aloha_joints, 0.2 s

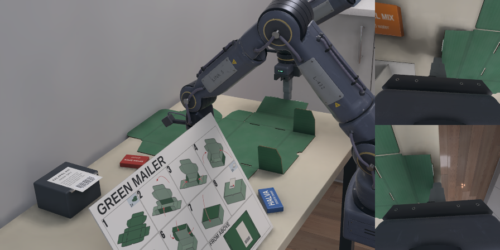R joints 7 41 2 83 -26 56 3, 542 -278 41, 0 -1 -100, 10 -100 1, 0. L joints -5 35 -16 96 -15 48 8, 489 274 42, 0 1 -100, 10 -99 -1, 0. Torso joints 457. Base. Camera -305 1340 832, 55 -71 -44, -81 -59 -6
[-0.091, 0.614, -0.276, 1.673, -0.269, 0.838, 0.144, 0.00, 0.122, 0.722, 0.029, 1.444, -0.460, 0.984, 0.061, 0.00, 0.457, 0.000, 0.000, 0.000]

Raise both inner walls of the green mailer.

[-0.072, 0.619, -0.267, 1.673, -0.259, 0.825, 0.125, 0.00, 0.136, 0.730, 0.035, 1.439, -0.450, 0.977, 0.044, 0.00, 0.457, 0.000, 0.000, 0.000]
